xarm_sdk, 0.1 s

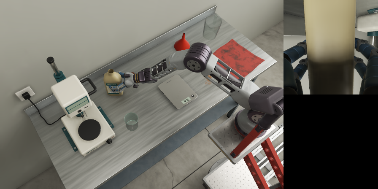R 915 479 105, 57 75 -34, -80 60 -1, 56, tips 18 -36 146, 18 37 146, -18 36 146, -18 -36 146. Base. Camera 97 792 1377, 43 -28 -86, -57 -82 -2
arm.set_servo_cartesian([914.7, 478.7, 105.5, -179.0, 70.2, -126.1])
arm.set_gripper_position(379)
arm.move_thumb(18.5, -35.5, 146.3)
arm.move_index(18.4, 36.8, 146.2)
arm.move_middle(-18.4, 36.4, 146.3)
arm.move_ring(-18.4, -35.7, 146.0)
base.move(0.0, 0.0, 0.0)

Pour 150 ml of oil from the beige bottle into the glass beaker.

arm.set_servo_cartesian([914.7, 478.7, 120.9, -178.9, 70.4, -126.1])
arm.set_gripper_position(278)
arm.move_thumb(18.4, -9.4, 138.7)
arm.move_index(18.4, -2.2, 132.6)
arm.move_middle(-18.4, -3.5, 132.7)
arm.move_ring(-18.4, 2.5, 133.1)
base.move(0.0, -0.2, 0.0)
